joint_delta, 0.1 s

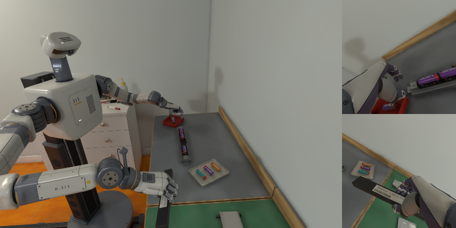R joints 78 62 -87 101 71 -31 28, 627 -233 157, 19 26 -95, 90 34 27, 29, tips 14 24 124, 20 68 126, 5 68 125, -12 68 122, -28 67 109. L joints -11 53 7 127 16 -78 60, 469 436 91, 21 8 -97, -81 -55 -22, 29, tips 16 -25 125, 24 -69 126, 6 -68 125, -10 -40 66, -21 -39 59. Torso joints 679. Camera 818 -658 693, -30 84 -44, 95 32 -5

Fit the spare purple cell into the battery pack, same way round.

R500500500499502501499485t501523493i500487497m500495499r500497499l501499500 L640439360485413437530499t500500500i500499500m500499500r500500499l500500499
